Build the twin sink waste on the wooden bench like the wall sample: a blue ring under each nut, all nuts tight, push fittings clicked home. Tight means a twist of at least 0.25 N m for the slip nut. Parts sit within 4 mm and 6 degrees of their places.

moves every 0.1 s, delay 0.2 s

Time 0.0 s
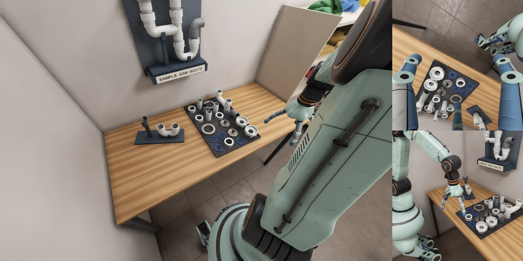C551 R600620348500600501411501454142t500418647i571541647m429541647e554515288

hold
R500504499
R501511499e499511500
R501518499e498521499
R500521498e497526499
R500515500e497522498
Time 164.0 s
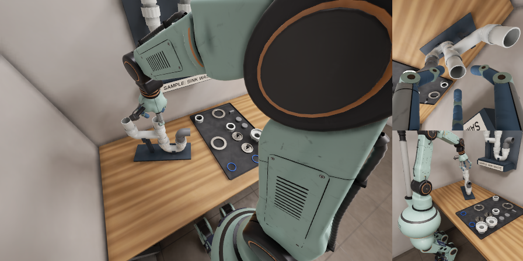C551 R461601351487596524451473583058t500463646i532519647m468519646e527513278

R547511489496506500500
R549519488495507499500
R547522489495507499500
R545525489495507499500
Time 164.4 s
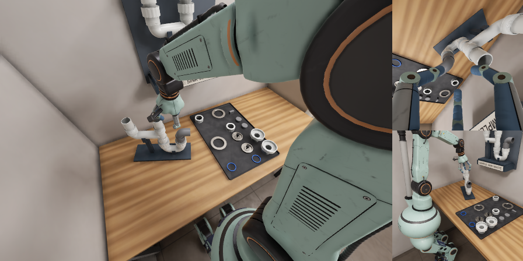C551 R480605346488597520457477587058t500463646i532519647m468519646e535510270

R545527489496508498500
R544529489496508498500
R542529490495507498500
R542531490495507498500
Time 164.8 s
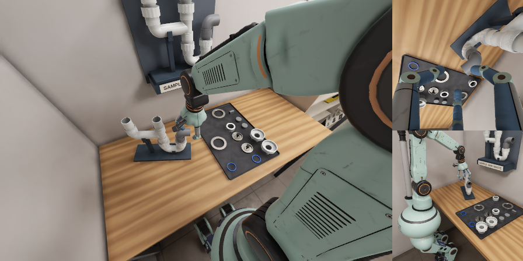C551 R499617340492598515467483593058t500463646i532519647m468519646e538509266

R541532490496508498500
R540533490496508498500
R539534491496507498500
R538536491496507498500
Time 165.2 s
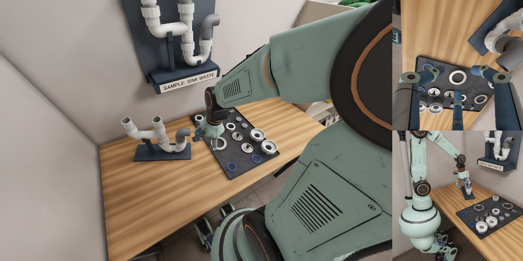C551 R517631336495599509478490597058t500463646i532519647m468519646e538510269

R537537491496508498500
R537538491496508498500
R535539492497507498500
R532539492497505498500
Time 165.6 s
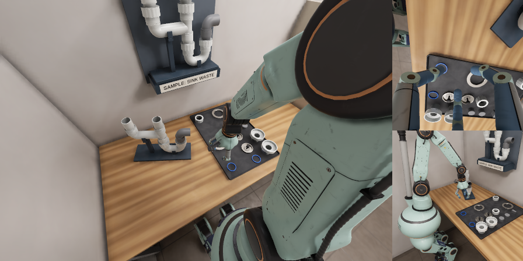C551 R534647332497600503489497599058t500463646i532519647m468519646e537513281

R529536492498504498500
R521527495
R513518496500501499500
R506509498
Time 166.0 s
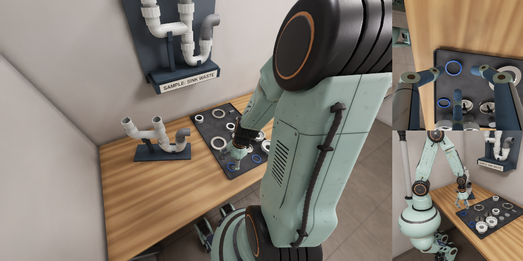C551 R546662328499600500495500600058t500463646i532519647m468519646e539519296

hold
hold
hold
hold
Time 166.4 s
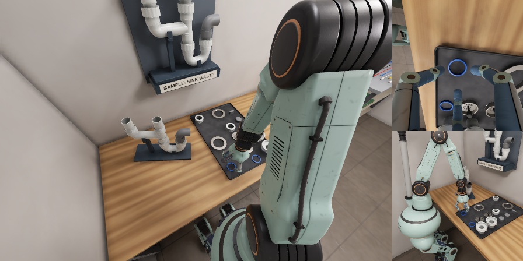C551 R548664328500600500495500600058t500463646i532519647m468519646e540520299

R500507499
R499515499
R499520499
R499521499
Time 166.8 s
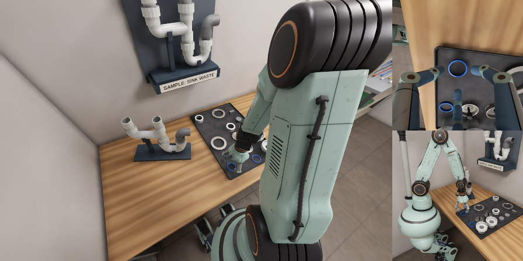C551 R547667328500600500495500600058t500463646i532519647m468519646e540522302

R500516499
R500509500
hold
R500501500
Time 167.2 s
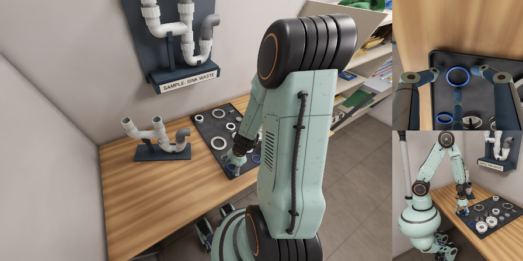C551 R547674327500600500495500600058t500463646i532518646m468519646e540527309

Rm500500501
hold
Rt500504500i496498500m504498501
hold
Rt500505500i496498500m504497500
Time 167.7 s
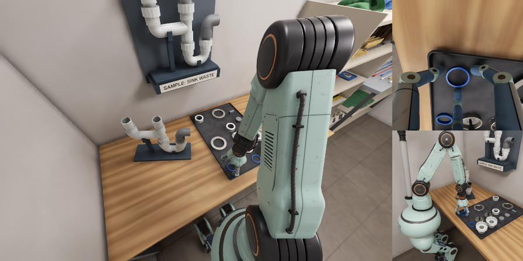C551 R547674327500600500495500600058t500463646i532518647m468519646e540527309

Rt500504500i496497500m505497500
Rt500504500i496498500
Rt500504500i496497500m504497500
Rt500499500i501500500m504497500
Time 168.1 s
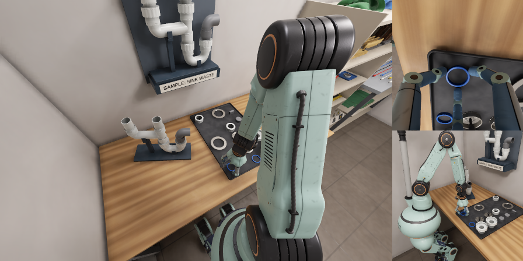C551 R547674328500600501495499600049t500469646i527516647m471517647e540527309

Ri501500500m504498500
Rt500501500i500499500m501500500
Rt500505499i495497499m504498499
hold
hold
